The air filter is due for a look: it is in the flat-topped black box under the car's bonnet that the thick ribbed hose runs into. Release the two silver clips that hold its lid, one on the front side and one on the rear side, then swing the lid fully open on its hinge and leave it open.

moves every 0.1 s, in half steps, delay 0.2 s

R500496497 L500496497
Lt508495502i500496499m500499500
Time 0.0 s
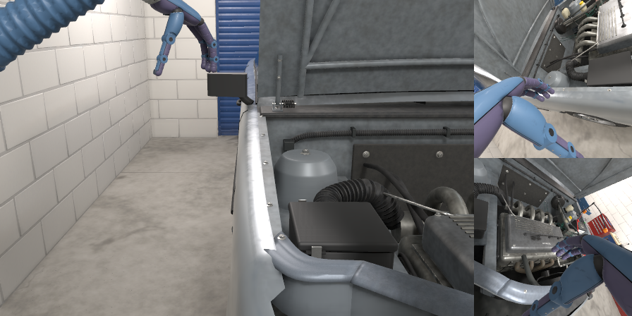C516 R592509369500600500573500569116t515473639i523611642m506611642r489611637e572502238 L470516483500600500427500431116t515527639i523389642m506389642r489389637e345521449

Lt539472504i501482493m500490500r500495499
R497498497 Lt567433490i502471487m499466495r498480496
Lt562400465i503461475m499458490r495466488
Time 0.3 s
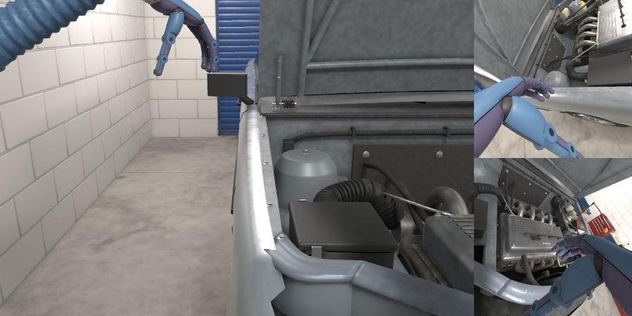C516 R592509369500600500573500569116t515473639i523611642m506611642r489611637e572502238 L470516483500600500427500431116t517526639i523388642m506389642r489389637e345521449

Lt517389446i502475483m498459482r493461480
Lt482420456m499475483
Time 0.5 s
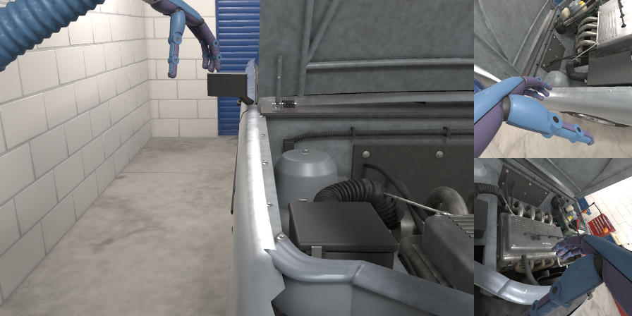C516 R592509369500600500573500569116t515473639i523611642m506611642r489611637e572502238 L470516483500600500427500431111t557499642i524371636m506375642r489381636e345521449

L497496497i501492492r497487490
Lt484488495i501496496m500499499r499494494
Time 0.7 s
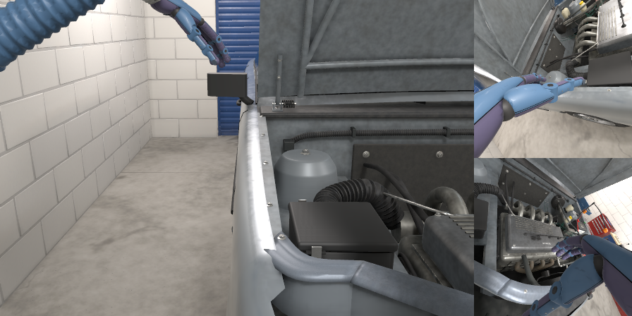C516 R592509369500600500573500569116t515473639i523611642m506611642r489611637e572502238 L470516483500600500427500431062t594423607i526348619m505344632r485353626e345521449

Lt495504508i502507507m500532519r500512510
L500496497t489512515i503520517m500603517r504570527
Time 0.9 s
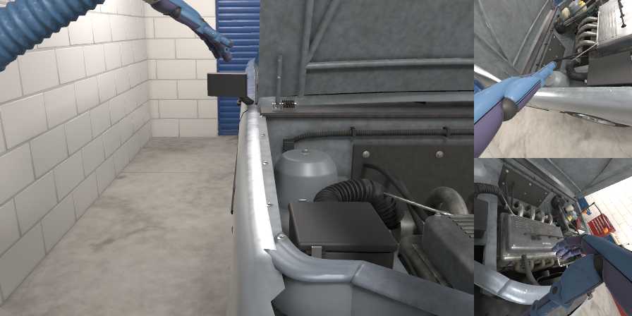C516 R592509369500600500573500569116t515473639i523611642m506611642r489611637e572502238 L470516483500600500427500431032t571386586i526345617m504332622r482342617e345521449

Lt480520518i502534524m501631464r508623494
Lt473520513i501527517m501593428r509612441
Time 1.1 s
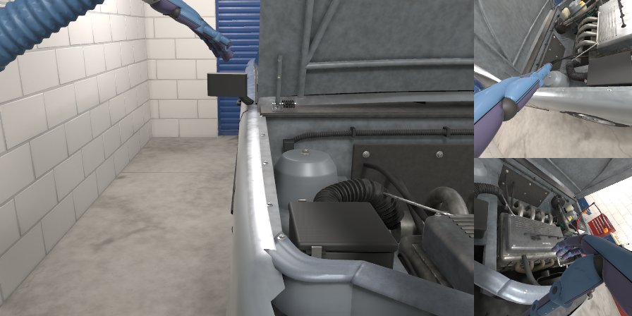C516 R592509369500600500573500569116t515473639i523611642m506611642r489611637e572502238 L470516483500600500427500431027t566384588i527344616m504340629r482342617e345521449

Lt480516509i500517509m501534437r504556422
Lt488507501i500508504
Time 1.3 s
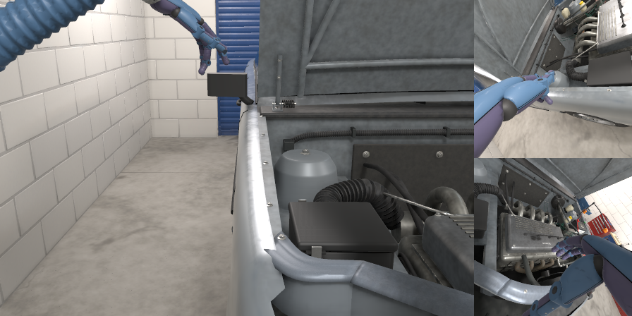C516 R592509369500600500573500569116t515473639i523611642m506611642r489611637e572502238 L470516483500600500427500431000t556395601i530363632m505437636r488416640e345521449

Lt496503500m500500492
Lt498501499i500502501m500498494r500499496
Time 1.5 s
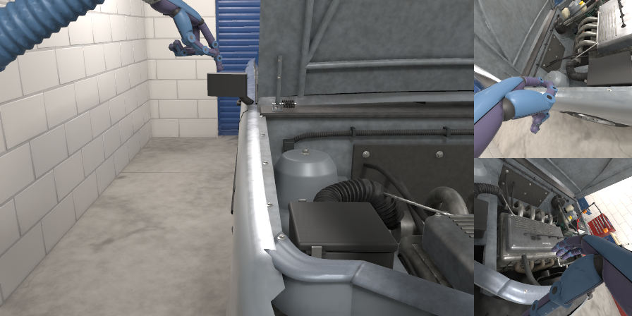C516 R592509369500600500573500569116t515473639i523611642m506611642r489611637e572502238 L470516483500600500427500431000t539407607i530378640m505470578r491474578e345521449

L511502486499498501500
L531512469496494504500
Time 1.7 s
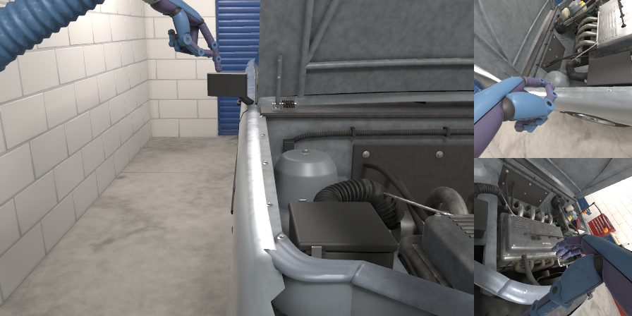C516 R592509369500600500573500569116t515473639i523611642m506611642r489611637e572502238 L470516483500600500427500431000t535410607i530381642m505471572r492472563e345521449

L555524450493488507500
L570534438490484510500
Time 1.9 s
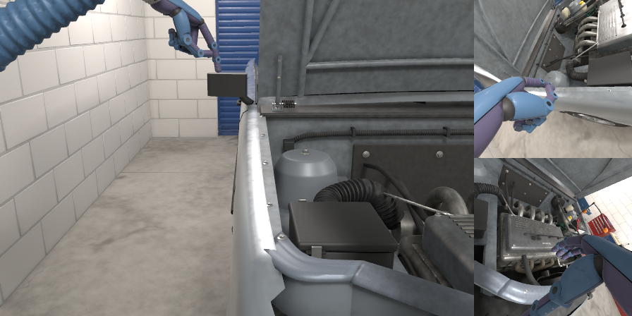C516 R592509369500600500573500569116t515473639i523611642m506611642r489611637e572502238 L471516482500600499428499431000t535410607i529382642m505469568r492472561e346521449

R501498496 L580540430489482511500
L582544429489480511500
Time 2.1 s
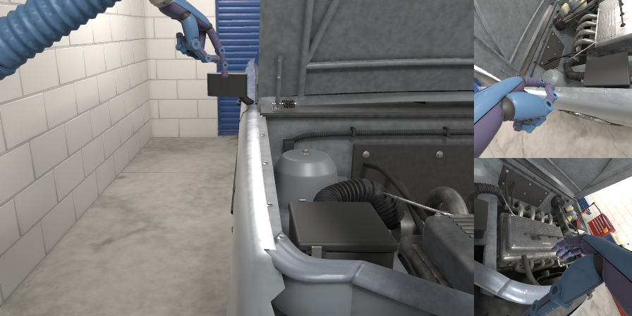C516 R592509369500600500573500569116t515473639i523611642m506611642r489611637e572502238 L476519477498600497431496428000t535410607i529382642m505469568r492472561e352522449

L580544430489480511500
L578546433487480510500e600518481
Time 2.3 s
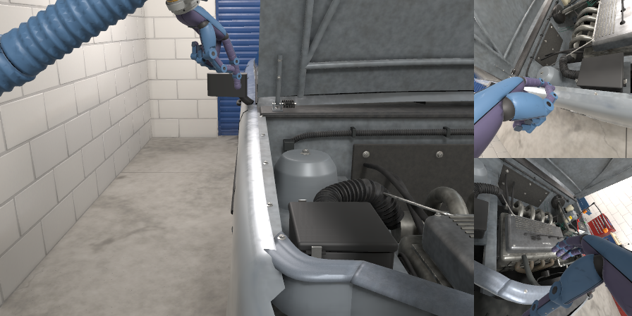C516 R592509370500600500573500569116t515473639i523611642m506611642r489611637e572502238 L484524470494599492436490424000t535410607i529382642m505469568r492472561e362525448

R497494500 L578550436486478511500e599518477
R497496500 L578556439484478513500e597514473
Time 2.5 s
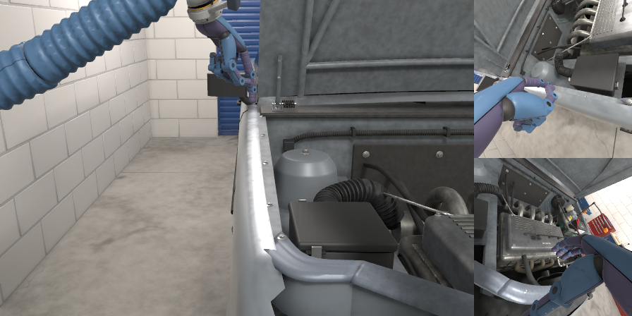C516 R592509369500600500573500569116t515473639i523611642m506611642r489611637e572502238 L493529463490599487442484420000t535410607i529382642m505469568r492472561e372527446

R497496500 L576560440484476513500e586490481
L575562445486476514500e574462491
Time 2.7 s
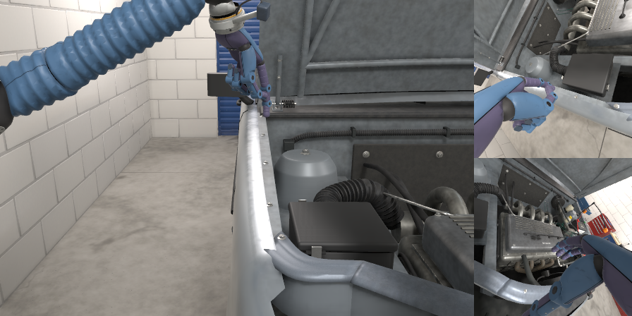C516 R592509369500600500573500569116t515473639i523611642m506611642r489611637e572502238 L501534456488597481450477417000t535410607i529382642m505469568r492472561e382529444

L571568452485474516500e575460490
L569572456482472516500e581482476
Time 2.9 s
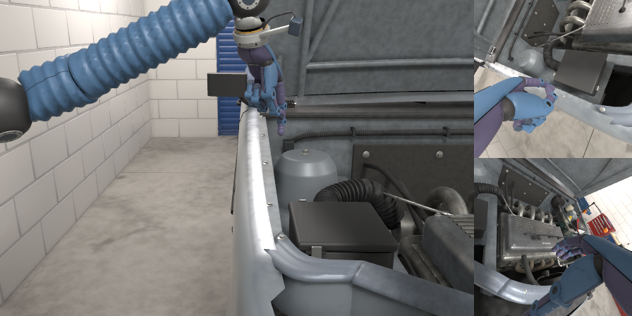C516 R593509369500600500573500569116t515473639i523611642m506611642r489611637e572501238 L509541449485595474458470414000t535410607i529382642m505469568r492472561e391528442

L562580463480470514500e580492470
R497496500 L558584470480470514500e579506463
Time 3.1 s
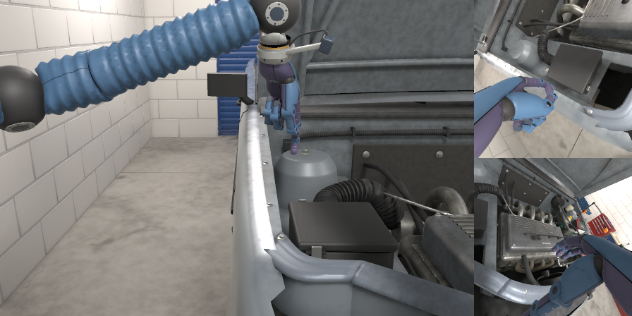C516 R593509369500600500573500569116t515473639i523611642m506611642r489611637e572502238 L517548443481593467468463413000t535410607i529382642m505469568r492472561e399524441

L549584481482470516500e578518456
L541590487482470516500
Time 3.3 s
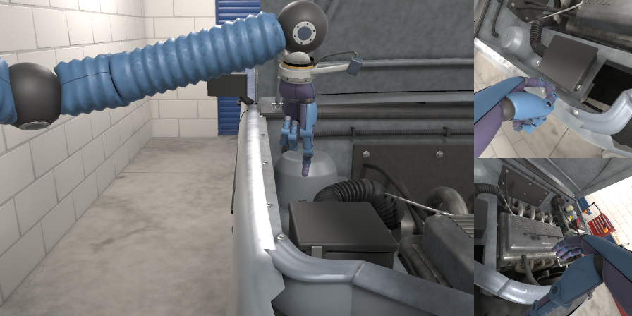C516 R593509369500600500573500569116t515473639i523611642m506611642r489611637e572502238 L524557438480589458481455413000t535410607i529382642m505469568r492472561e407523438

L530576496484474513500
L517560500487480510500
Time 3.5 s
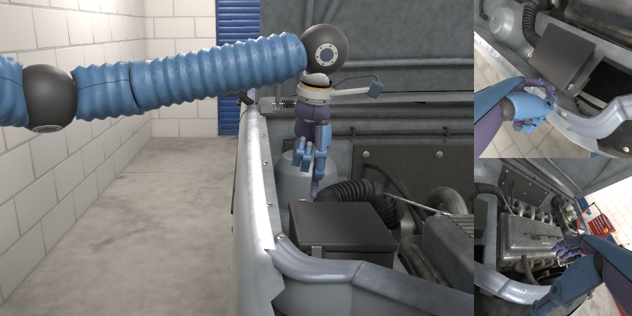C516 R593509369500600500573500569116t515473639i523611642m506611642r489611637e572502238 L530566436480584450493448415000t535410607i529382642m505469568r492472561e415525434

L507534501494488506500
L500512500499494501500
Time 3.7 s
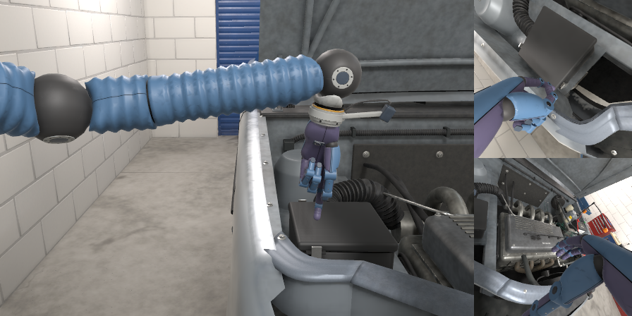C516 R593509369500600500573500569116t515473639i523611642m506611642r489611637e572502238 L534575435481579442505442419000t535410607i529382642m505469568r492472561e421528429

L497498500
hold
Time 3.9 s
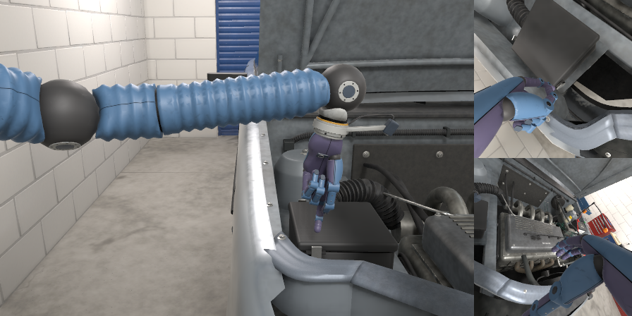C516 R593509369500600500573500569116t515473639i523611642m506611642r489611637e572502238 L535580435481577439510440421000t535410607i529382642m505469568r492472561e424529427

hold
hold
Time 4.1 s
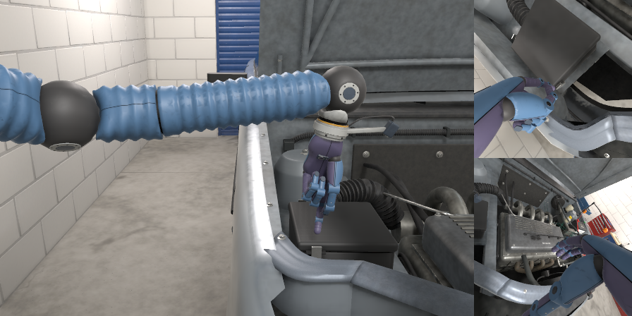C516 R593509369500600500573500569116t515473639i523611642m506611642r489611637e572502238 L535580435482577439511440421000t535410607i529382642m505469568r492472561e424530427

hold
L497492500
L496492501
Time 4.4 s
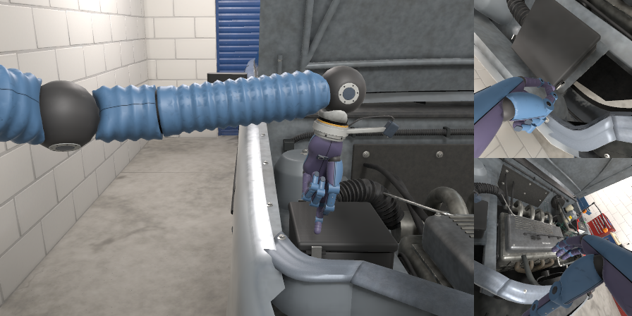C516 R593509369500600500573500569116t515473639i523611642m506611642r489611637e572502238 L535580435482577439511440421000t535410607i529382642m505469568r492472561e424530427

hold
hold
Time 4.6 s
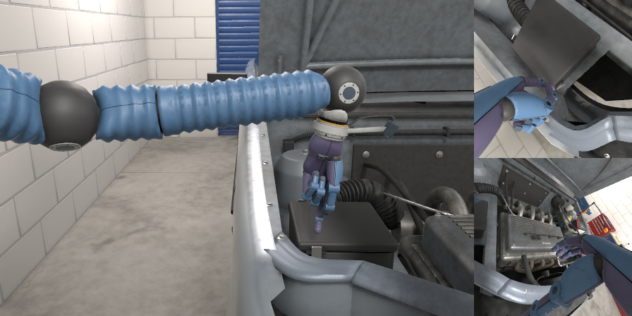C516 R593509369500600500573500569116t515473639i523611642m506611642r489611637e572502238 L535579435482577439511440421000t535410607i529382642m505469568r492472561e424529427

hold
L497518497
L497536497
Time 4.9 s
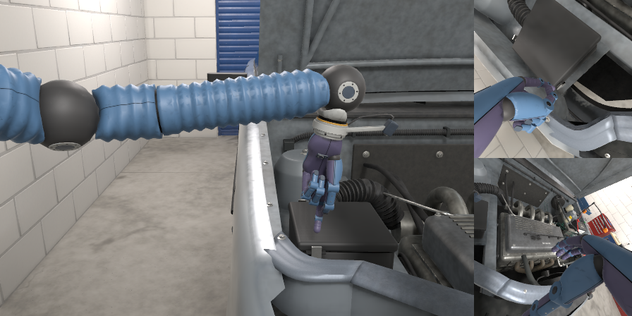C516 R593509369500600500573500569116t515473639i523611642m506611642r489611637e572502238 L535579435482577439511440421000t535410607i529382642m505469568r492472561e423529427

L496538499
L497526497
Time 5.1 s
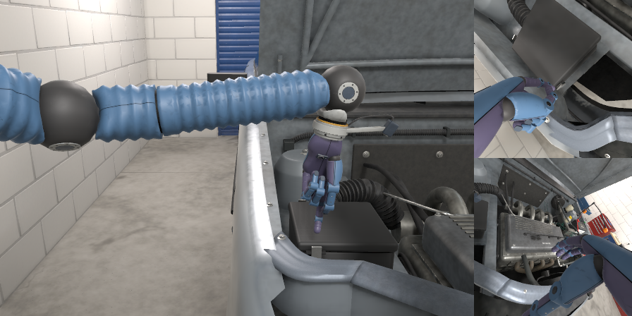C516 R593509369500600500573500569116t515473639i523611642m506611642r489611637e572502238 L535581435482577439511440421000t535410607i529382642m505469568r492472561e423530427

L497518486
L496512476
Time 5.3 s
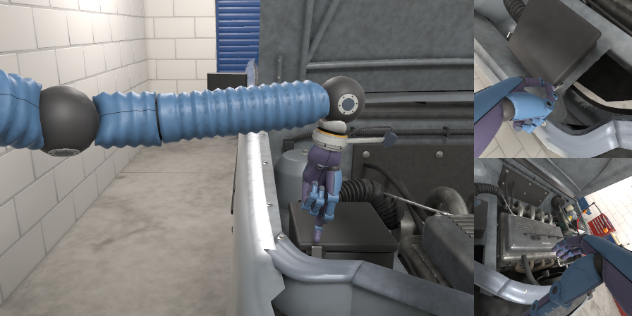C516 R593509369500600500573500569116t515473639i523611642m506611642r489611637e572502238 L535585435482577439511440421000t535410607i529382642m505469568r492472561e424532426

L494518469
L496526467i501505502
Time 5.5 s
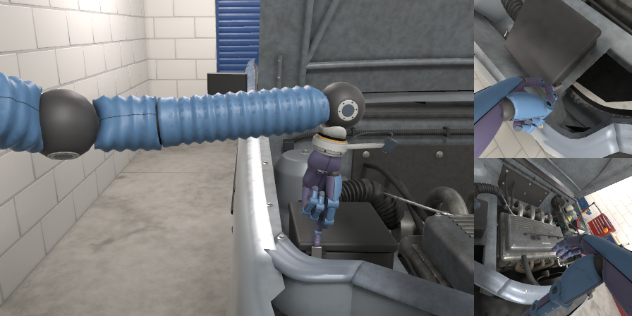C516 R593509369500600500573500569116t515473639i523611642m506611642r489611637e572502238 L535587434482578440511440420000t535410607i529381642m505469568r492472561e423533426

L496526473
L496520482i501502501
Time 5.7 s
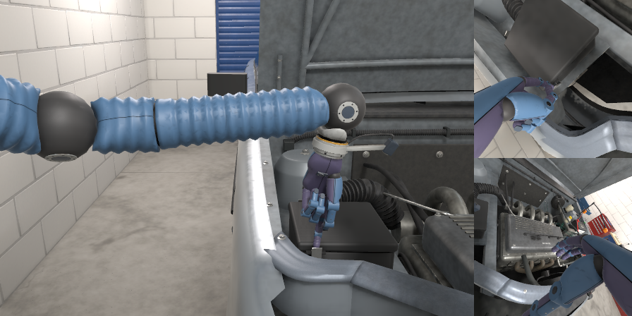C516 R592509369500600500573500569116t515473639i523611642m506611642r489611637e572502238 L535588431482579441511442420000t535410607i529379641m505469568r492472561e423534425

R494494500 L496520487
L497518492i500501500e511502491
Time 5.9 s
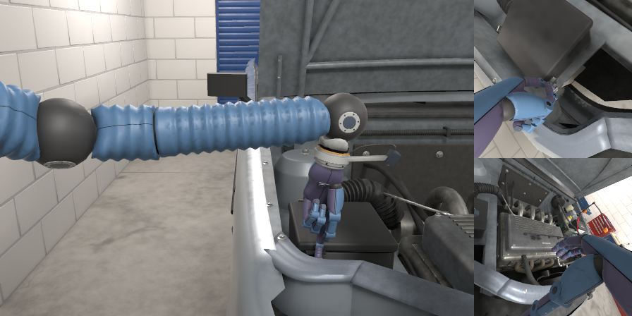C516 R593509369500600500573500569116t515473639i523611642m506611642r489611637e572502238 L535592428482578440511441420000t535410607i530382642m505469568r492472561e422537424

L496510496
hold
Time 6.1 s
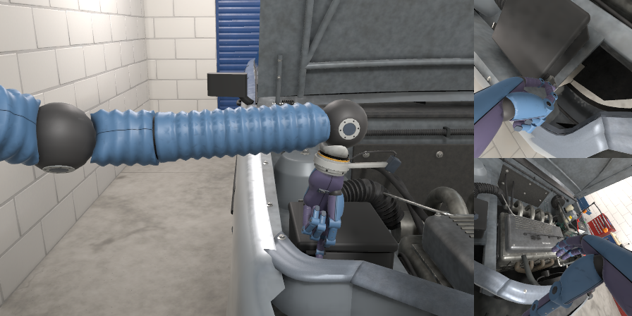C516 R593509369500600500573500569116t515473639i523611642m506611642r489611637e572502238 L535594427482577439511440421000t535410607i530383642m505469568r492472561e422538424

hold
Li500499500
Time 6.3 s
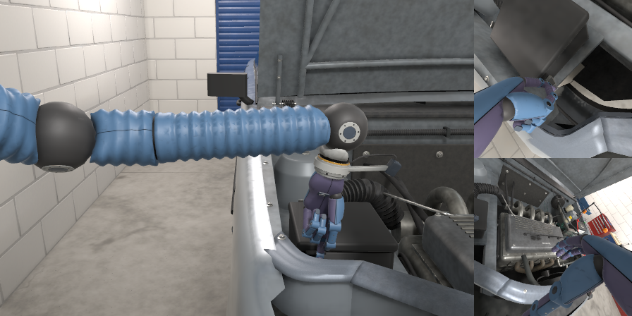C516 R592509369500600500573500569116t515473639i523611642m506611642r489611637e572501238 L535595427482578440511441420000t535410607i530383642m505469568r492472561e422538424

L496498499
L496474501497502500500i500498499
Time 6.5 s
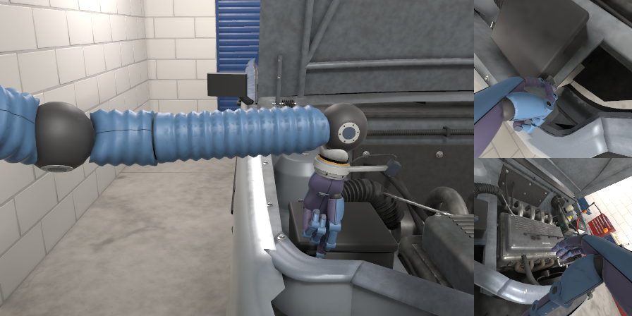C516 R592509369500600500573500569116t515473639i523611642m506611642r489611637e572502238 L535595427482578440510441420000t535410607i530384642m505469568r492472561e422538424

L496444510501502499500i500498499
L494424528513502496500
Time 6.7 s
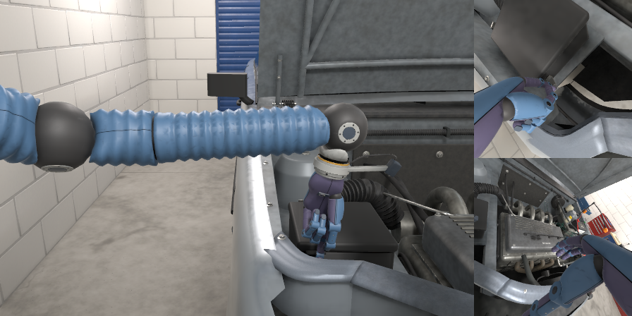C516 R593509369500600500573500569116t515473639i523611642m506611642r489611637e572502238 L535595426482578440510441420000t535410607i530383642m505469568r492472561e422538424

L493428547524504493500
L490452564531506491500
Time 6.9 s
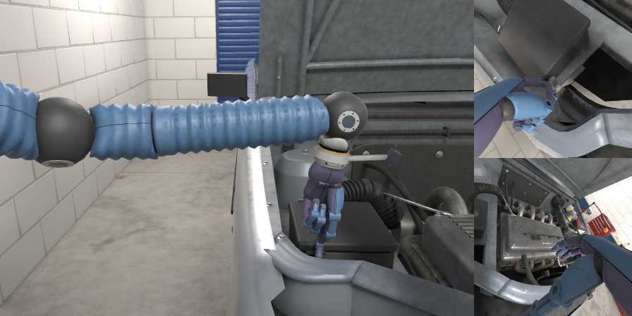C516 R593509369500600500573500569116t515473639i523611642m506611642r489611637e572502238 L535588428482579442509442419000t535410607i530382642m505469568r492472561e422536425

L492474574534506491500
L493494581532504490500e485476518
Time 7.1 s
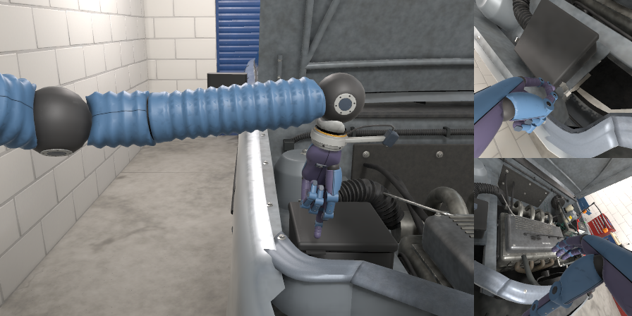C516 R592509369500600500573500569116t515473639i523611642m506611642r489611637e572501238 L534582434484585450506451413000t535410607i530382642m505469568r492472561e420532428

L493502586532504490500
L493510589534504489500
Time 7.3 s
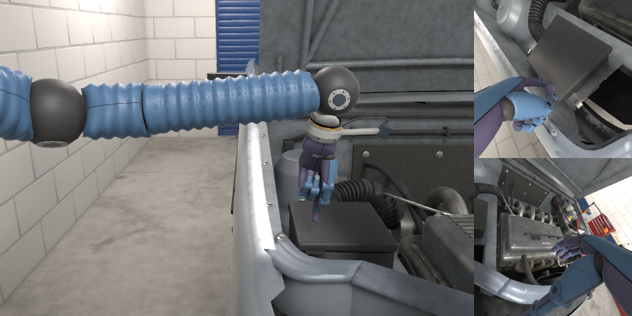C516 R592509369500600500573500569116t515473639i523611642m506611642r489611637e572501238 L534581443486591462503462408000t535410607i530382642m505469568r492472561e418529431

L492516591534504489500
L493522592532502490500
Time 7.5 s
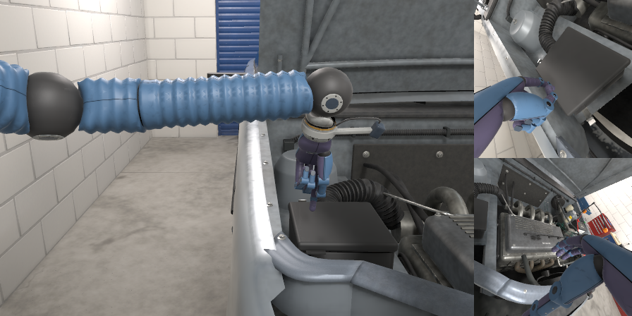C516 R593509369500600500573500569116t515473639i523611642m506611642r489611637e572501238 L534582453488595473500473404000t535410607i530382642m505469568r492472561e415527433

L495526593531502489500
L496532592530502490500e497504500
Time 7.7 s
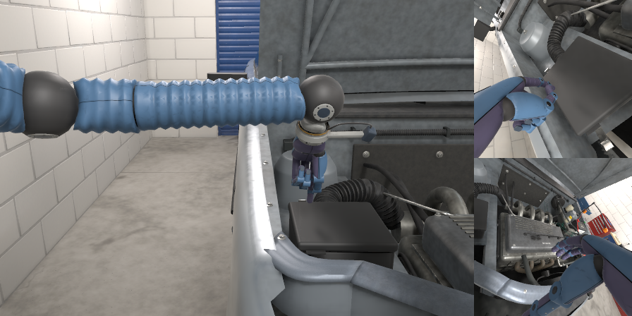C516 R593509369500600500573500569116t515473639i523611642m506611642r489611637e572502238 L533584463492598484498484401000t535410607i530382642m505469568r492472561e413526435

L496534586527500490500e503506497
L499536569523500491500e508512491
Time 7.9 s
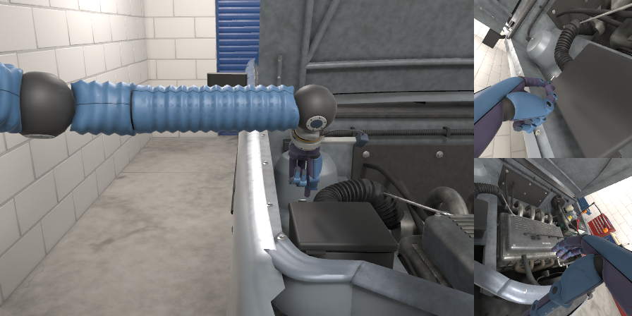C516 R593509369500600500573500569116t515473639i523611642m506611642r489611637e572501238 L533588474495600495497495400000t535410607i530382642m505469568r492472561e411527435

L499538550517500494500e513516487
L497536525511500497500e514516486
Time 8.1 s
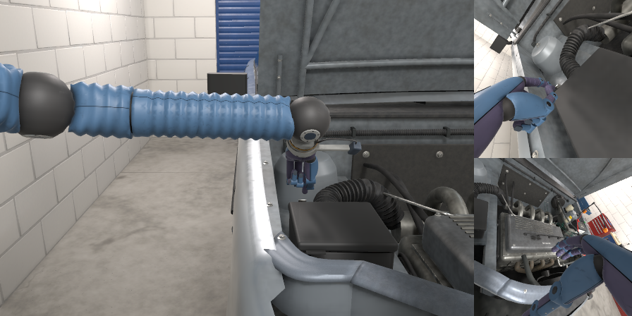C516 R593509369500600500573500569116t515473639i523611642m506611642r489611637e572502238 L533592483498600504497504400000t535410607i530382642m505469568r492472561e410527436

L497532508
L497528500
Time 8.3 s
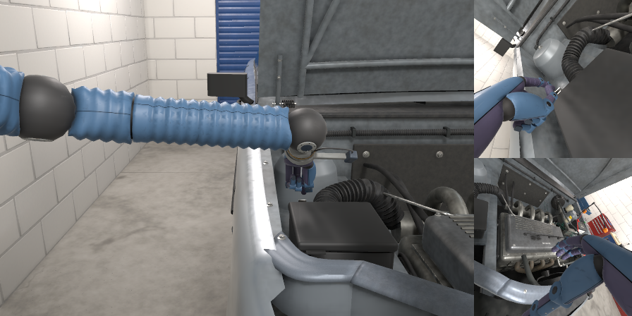C516 R593509369500600500573500569116t515473639i523611642m506611642r489611637e572502238 L534596488500600509497509400000t535410607i530382642m505469568r492472561e411528435

L497528500
L497522508
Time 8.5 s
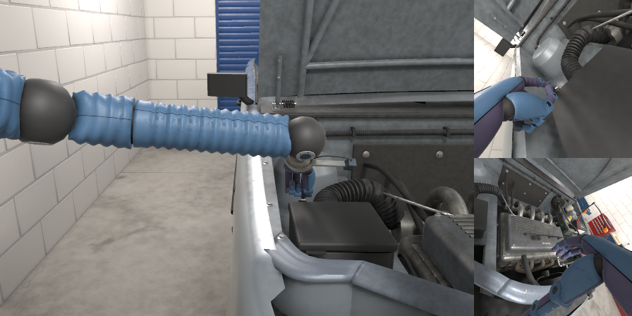C516 R593509369500600500573500569116t515473639i523611642m506611642r489611637e572502238 L534599489500599511497511401000t535410607i530382642m505469568r492472561e411529434

L496522518497500500500i500502501
L496518530483500500500i501503501
